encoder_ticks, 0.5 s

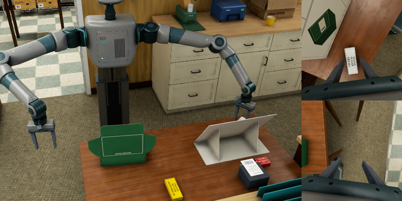R joints 88 62 -113 104 83 -66 46, 546 -419 144, 0 0 -100, -6 -100 0, 84. L joints 71 78 -121 56 119 -48 -82, 385 813 30, -1 0 -100, -77 -64 0, 62. Torso joints 827. Base. Camera 1879 -125 1339, -80 17 -58, 19 98 2
3051,2758,764,3229,2987,1294,2575,84,2854,2930,669,2691,3403,1506,1117,62,827,0,0,2048

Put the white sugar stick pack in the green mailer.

3051,2759,764,3229,2988,1294,2575,84,2831,2918,675,2672,3425,1515,1103,58,827,0,0,2048
